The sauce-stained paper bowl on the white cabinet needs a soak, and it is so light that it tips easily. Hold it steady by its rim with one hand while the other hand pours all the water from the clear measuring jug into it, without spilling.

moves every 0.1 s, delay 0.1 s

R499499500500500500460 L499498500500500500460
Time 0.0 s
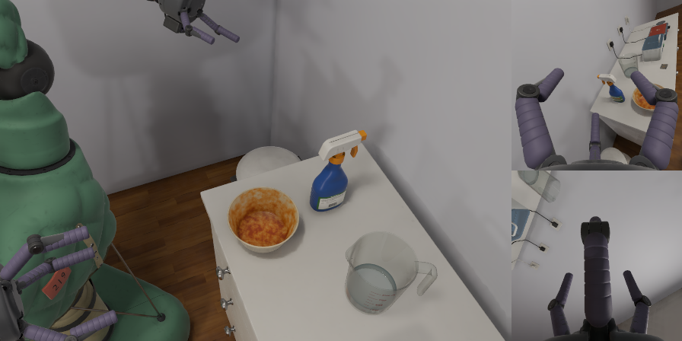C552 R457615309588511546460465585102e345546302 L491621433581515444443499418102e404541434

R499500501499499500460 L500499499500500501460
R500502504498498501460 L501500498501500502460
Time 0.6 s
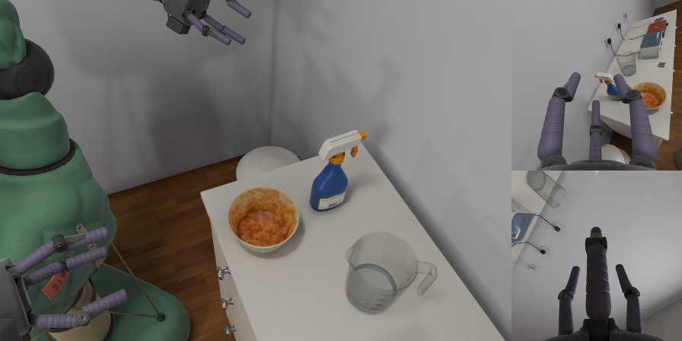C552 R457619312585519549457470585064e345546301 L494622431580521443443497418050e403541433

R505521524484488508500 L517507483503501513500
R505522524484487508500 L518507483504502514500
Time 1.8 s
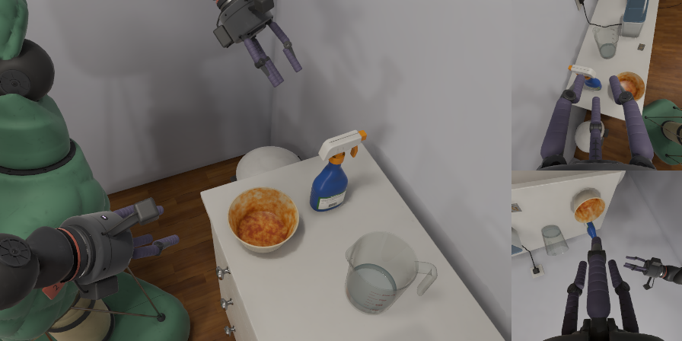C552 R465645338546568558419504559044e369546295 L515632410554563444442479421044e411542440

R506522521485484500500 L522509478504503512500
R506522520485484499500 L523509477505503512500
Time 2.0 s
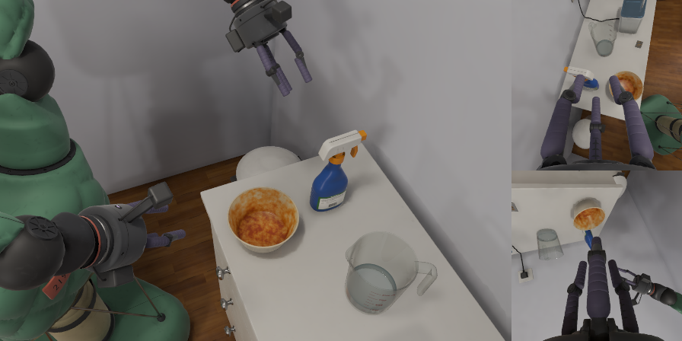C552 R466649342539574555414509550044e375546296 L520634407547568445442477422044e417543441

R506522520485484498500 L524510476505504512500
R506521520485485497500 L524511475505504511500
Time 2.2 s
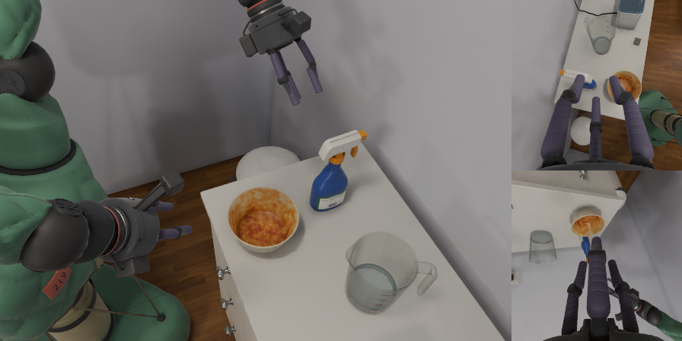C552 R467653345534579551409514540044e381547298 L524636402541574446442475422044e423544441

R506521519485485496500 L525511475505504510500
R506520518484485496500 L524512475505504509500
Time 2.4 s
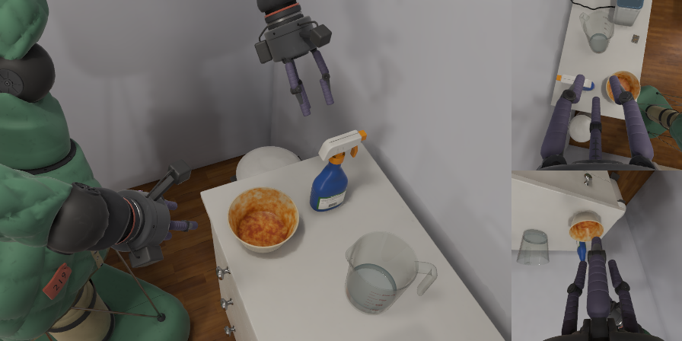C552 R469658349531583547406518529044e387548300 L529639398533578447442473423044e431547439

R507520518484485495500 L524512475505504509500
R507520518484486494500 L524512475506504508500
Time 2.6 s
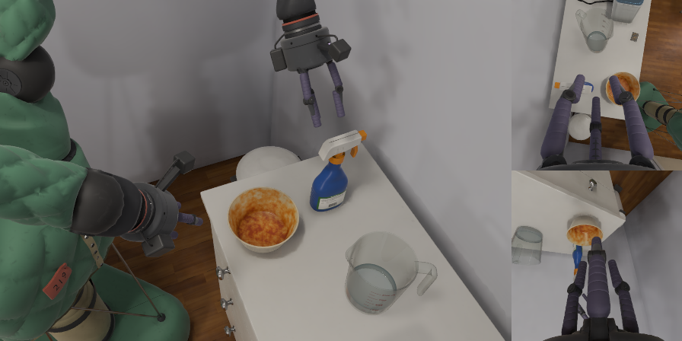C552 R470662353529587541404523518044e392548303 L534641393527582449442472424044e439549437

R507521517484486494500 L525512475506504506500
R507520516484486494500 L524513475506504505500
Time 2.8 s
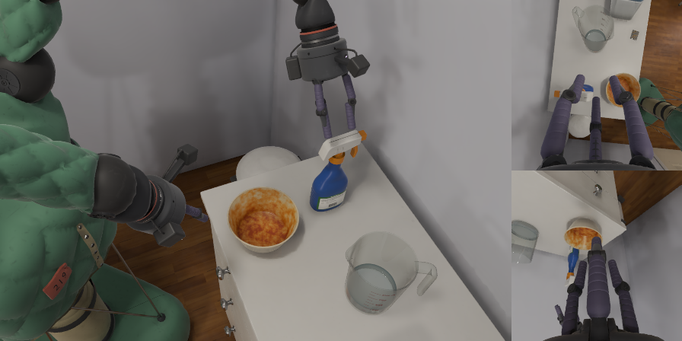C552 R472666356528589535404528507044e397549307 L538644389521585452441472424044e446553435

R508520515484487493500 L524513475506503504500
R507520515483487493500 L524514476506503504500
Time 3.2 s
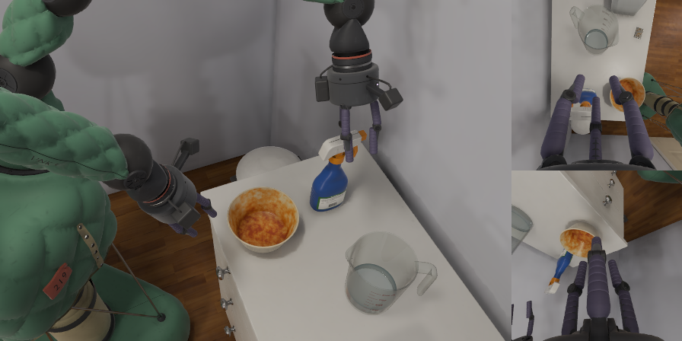C552 R475674362530593520407534484044e404553316 L548649380514590458439474425044e459561427

R509519513483488492500 L524516476507503501500
R509519512482489492500 L524517476507503501500
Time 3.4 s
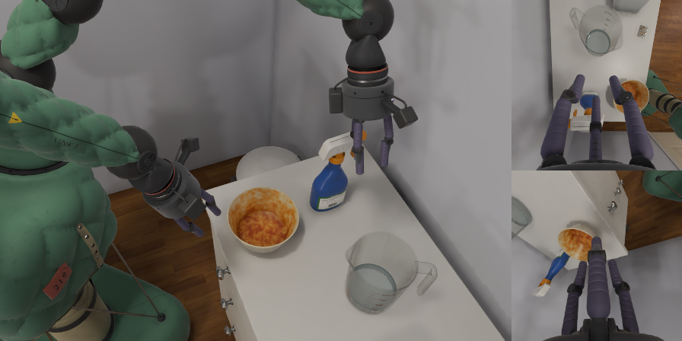C552 R477678364534593513411536473044e406556322 L552653376511592462438476425044e464565423

R509519511482489491500 L523517477507503500500
R509519511482489491500 L522519477508503500500
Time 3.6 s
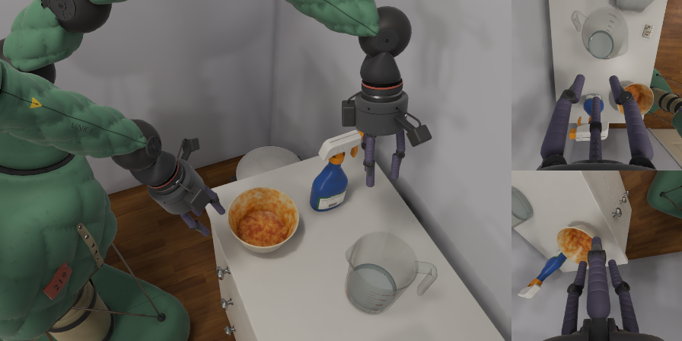C552 R479682367537593505415536463044e408559327 L557656371510593465436479426044e470570418

R509519510482490491500 L521520477508502499500
R510519509482491492500 L521521478508502499500
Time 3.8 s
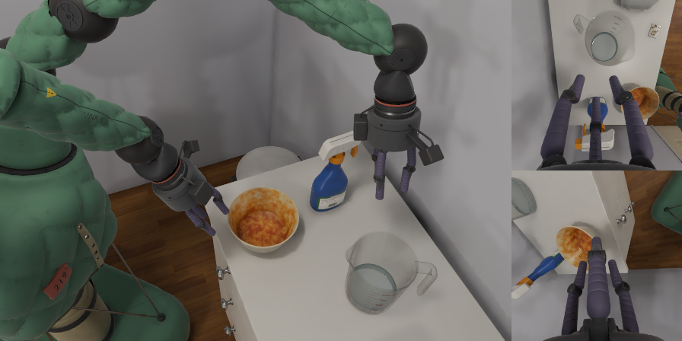C552 R481685369542591497420536453044e409564332 L561660367509595470435483426044e474576413

R509517507484492492500 L518519481507502499500
R508514505486493493500 L514518485506501499500
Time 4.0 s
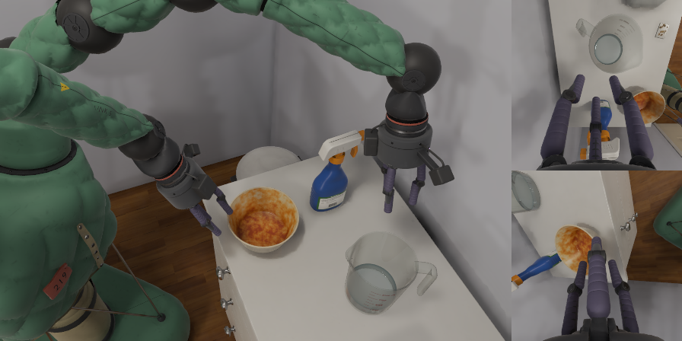C552 R483689370547588489424534444044e411568338 L565664363509596475434486426044e478582407

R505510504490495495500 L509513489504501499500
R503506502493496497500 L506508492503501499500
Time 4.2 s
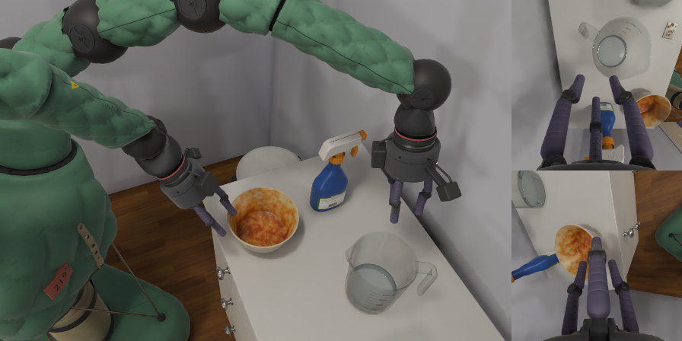C552 R484692371550585484428531438044e412572342 L568668361509597478433489426044e481588403

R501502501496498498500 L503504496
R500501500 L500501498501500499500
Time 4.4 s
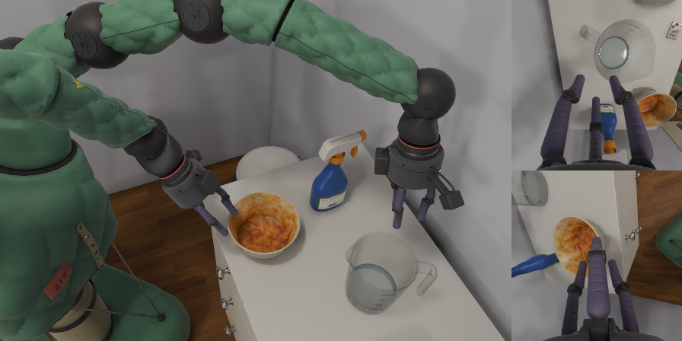C552 R485693372552583482430530436044e413574344 L569669360509597479433491427044e482592401

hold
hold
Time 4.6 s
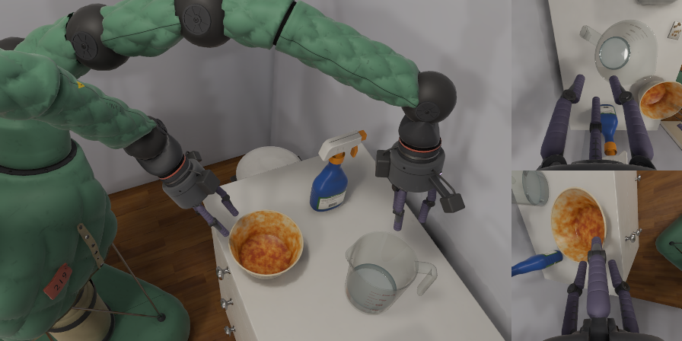C552 R485694372553583481430530435044e413575345 L569670359509598480433491426044e482593400

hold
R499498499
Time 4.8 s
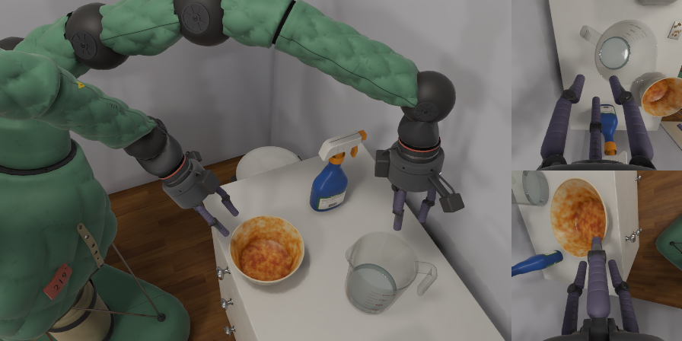C552 R485694372553583481430530435044e413575345 L569670359509598480433491426044e482592400

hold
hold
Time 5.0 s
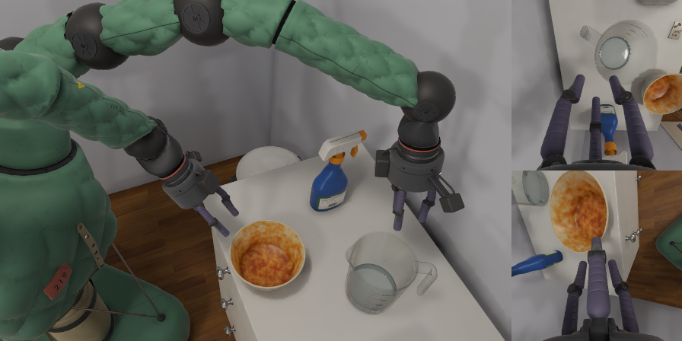C552 R485694372553583481430530435044e413575345 L569670359509598480433491426044e482592400

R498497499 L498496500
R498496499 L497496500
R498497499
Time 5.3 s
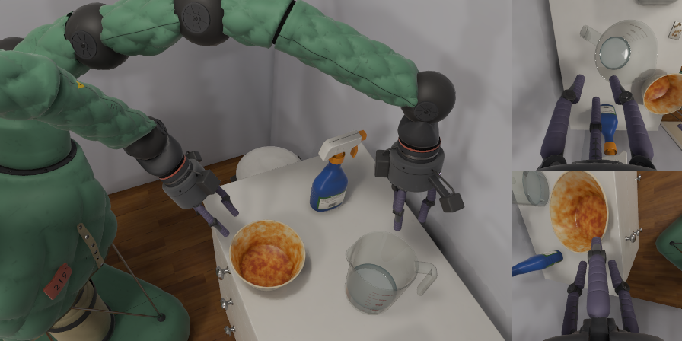C552 R485694372553583481430530435044e413575345 L569669359509598480433491426044e482592400

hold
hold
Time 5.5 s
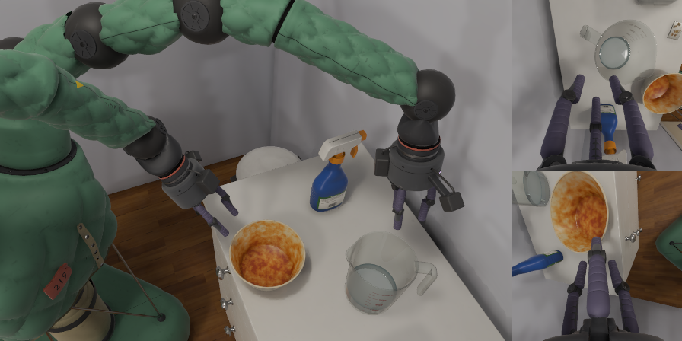C552 R485693372553583481430530435044e413575344 L569669359510597480433491426044e482591400

hold
R499498494 L499501499
R498497487500499500500 L499505498
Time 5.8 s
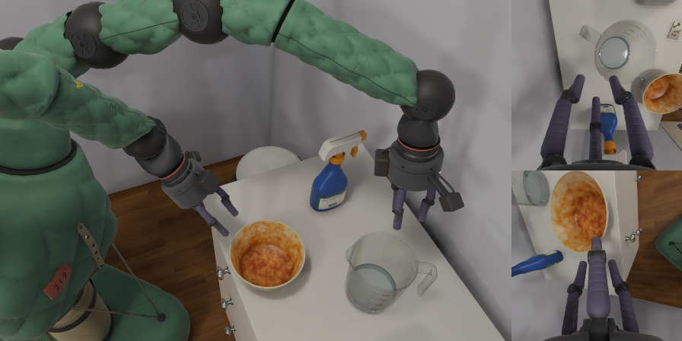C552 R485693372553583481430530435044e413575344 L569669359509598480433491426044e482591400

R499496476501497500500 L500511497
R499495468501494501500 L500515497
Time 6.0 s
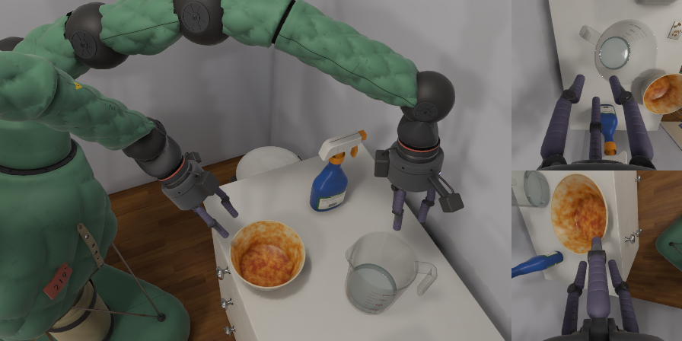C552 R485693370553583481430530435044e412574343 L569670359509598480433491426044e482592400

R500495462502493501500 L500517497
R500496461501492501500 L501518496
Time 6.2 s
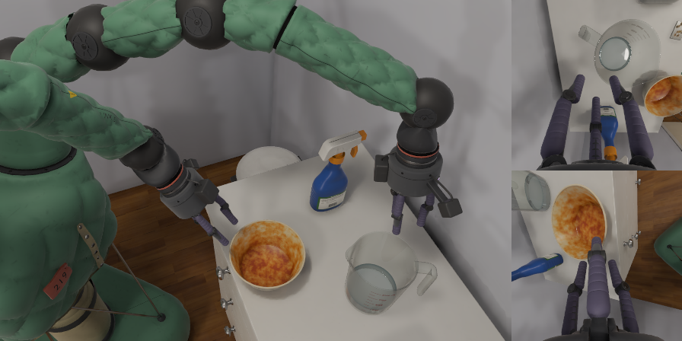C552 R485692364553583484432530433044e411573338 L569673359509598480433491426044e483594400

R501498461501494501500 L501519496
R503502463 L501519496500499499500
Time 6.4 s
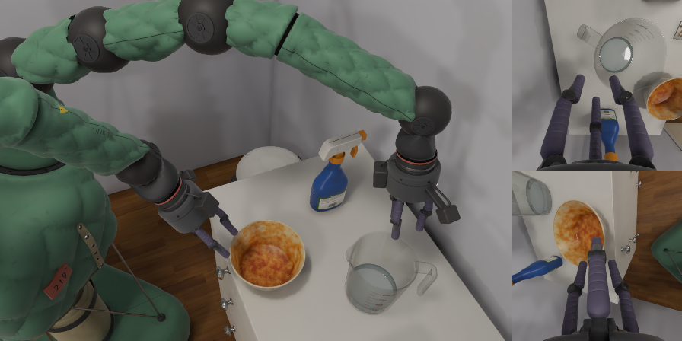C552 R485692357553584487435530430044e410572331 L570677358509598480433491426044e484596399

R509511471 L500519496
R513521480500499500500e518517488 L500518495
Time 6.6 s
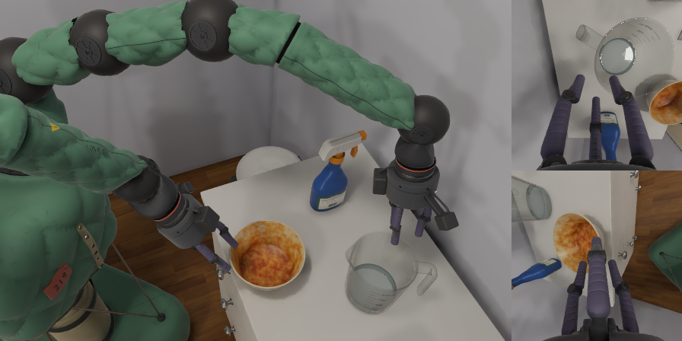C552 R486692350553584489437530428044e409572325 L570680357510598480433491426044e484599398

R516527489 L501517496
R517526494 L501516496
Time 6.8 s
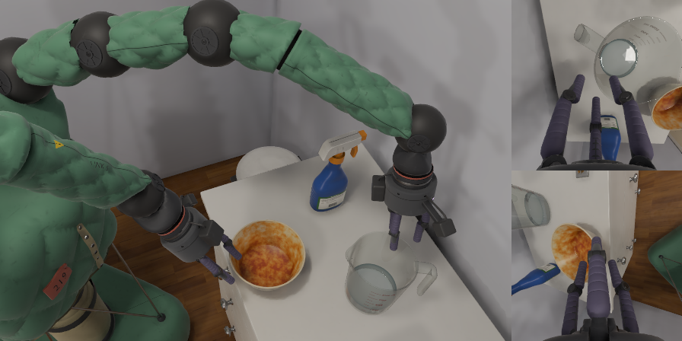C552 R488696346553584490437530428044e412575323 L570684357510597480433492426044e485601398

R514522497 L500513497
R510517498 L499509497
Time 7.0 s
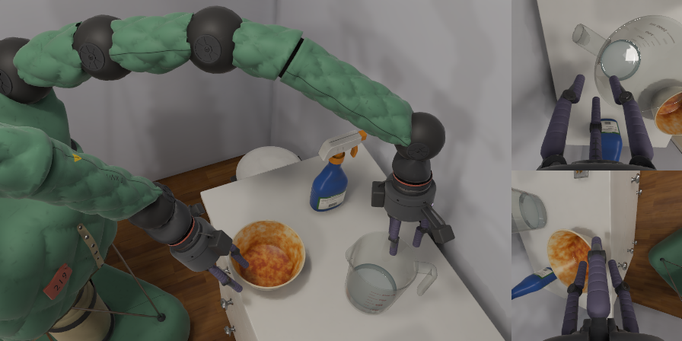C552 R492701345553584490438530428044e416579323 L571688356510597480433492426044e486603397

R507511499 L498506497
R506506500 L497503497
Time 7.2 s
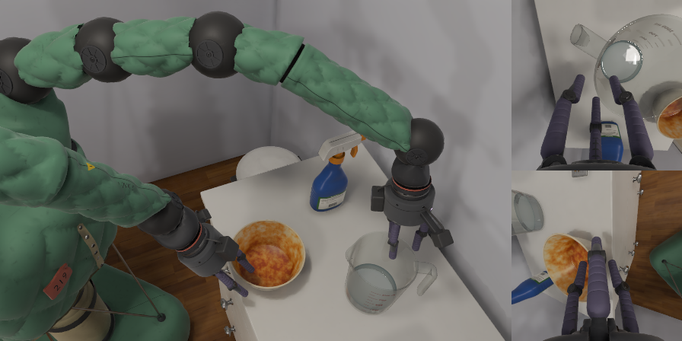C552 R494705345553584490438530428044e418583323 L571690355510597480433492426044e486605397

hold
R501499500
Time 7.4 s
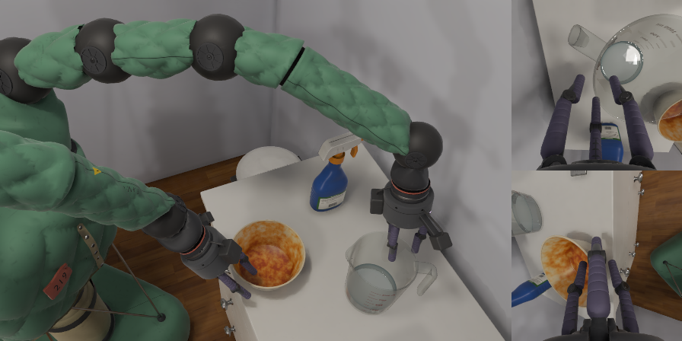C552 R495707345553584490438530428044e419584323 L571691355510597480433492426044e486605396

hold
R499499500500500500460 L499498499500500500460
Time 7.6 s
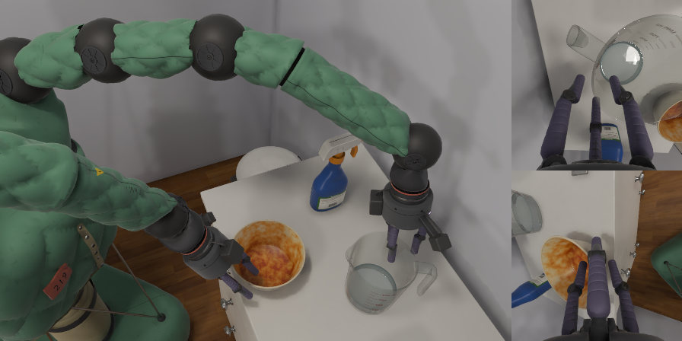C552 R496707345553584490438530428044e420585323 L571691355510597480433492426044e486605396

R499498500500500500460 L499498499500500500460
R499498500500500500460 L498498500500500500460
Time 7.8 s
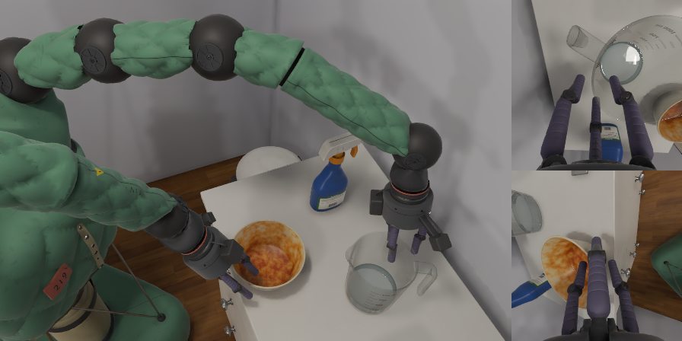C552 R496707345553584490438530428044e420585323 L571691355510597480433492426044e486605396

L498498500
R498499499500500500461 L498498500500500500461
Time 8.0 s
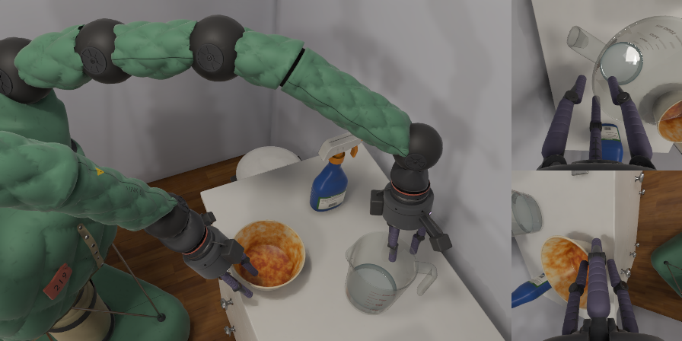C552 R496707345553584490438530428032e420585323 L571691355510597480433492426032e486606396

hold
hold
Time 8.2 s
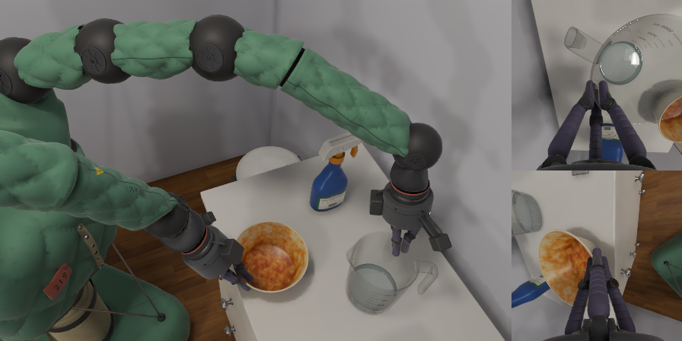C552 R496707345553584490438530428008e420585323 L571691355510597480433492426008e486606396

hold
hold
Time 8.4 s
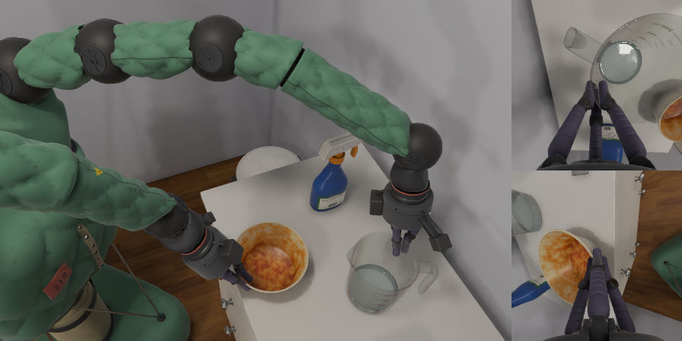C552 R496707345553584490438530428007e420585323 L571691355510597480433492426008e486606396

L498494500
L498489499500501500500
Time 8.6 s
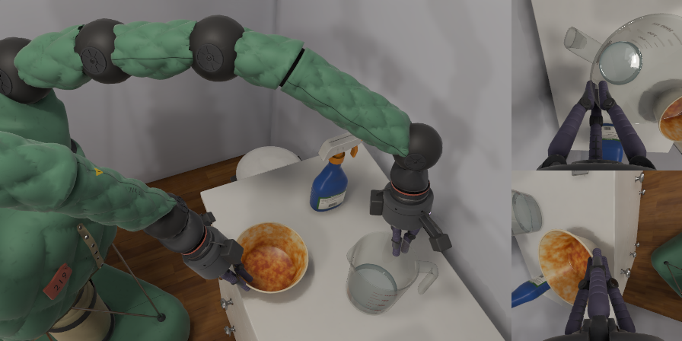C552 R496707345553584490438530428007e420585323 L571691355510597480433492426008e486606396

L498480498500502500500
L499473497499504500500
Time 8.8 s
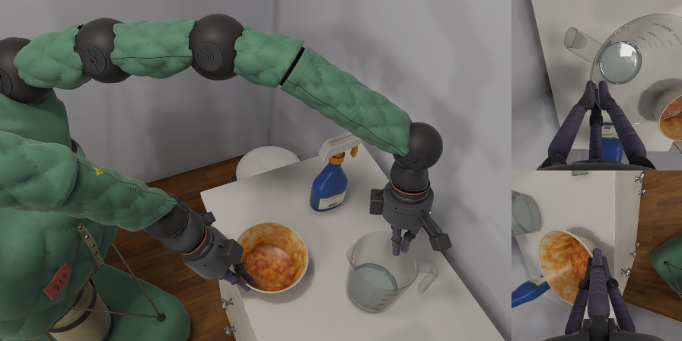C552 R496707345553584490438530428007e419585323 L571690355510598481433492426008e486605396

L499473496499505500500
L498479496499505500500
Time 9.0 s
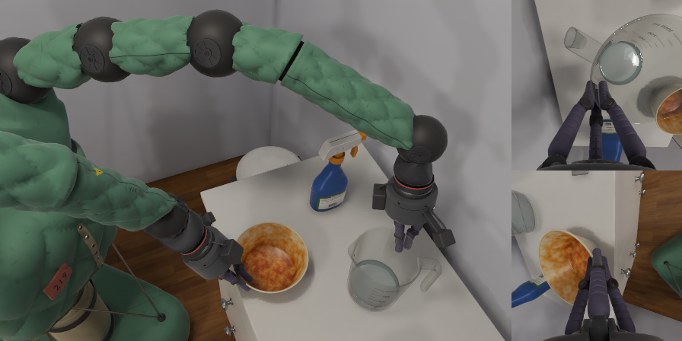C552 R496707345553584490438530428007e419585323 L571685354510597480431492428008e485603396

R499499500 L498488497
L498493499500502500500
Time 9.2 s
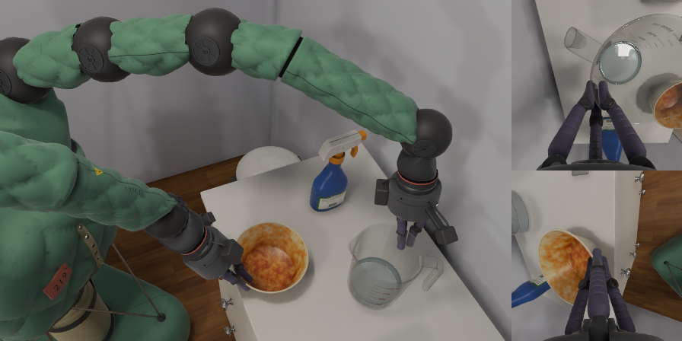C552 R496707345553584490438530428007e420585323 L571682353509597480429492430008e485602395

hold
hold
